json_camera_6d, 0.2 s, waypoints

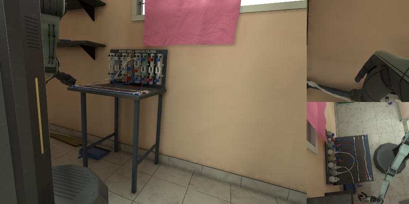R -700 -134 1454, 74 63 24, -10 -24 97, 11, tips 19 35 149, 21 77 151, 8 53 90, -13 49 80. Base. Camera 887, 5 -98 -20
{"arm": {"position": [-0.700, -0.134, 1.454], "rotation": [-0.668, 0.736, 0.110, -0.104, -0.238, 0.966], "gripper": 0.011, "thumb": [0.019, 0.035, 0.149], "index": [0.021, 0.077, 0.151], "middle": [0.008, 0.053, 0.090], "ring": [-0.013, 0.049, 0.080]}, "base": [0.000, 0.000, 0.000]}

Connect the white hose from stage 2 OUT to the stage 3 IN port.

{"arm": {"position": [-0.702, -0.110, 1.459], "rotation": [-0.668, 0.736, 0.110, -0.104, -0.238, 0.966], "gripper": 0.011, "thumb": [0.019, 0.035, 0.149], "index": [0.020, 0.077, 0.151], "middle": [0.008, 0.053, 0.090], "ring": [-0.013, 0.049, 0.080]}, "base": [0.000, 0.000, 0.000]}
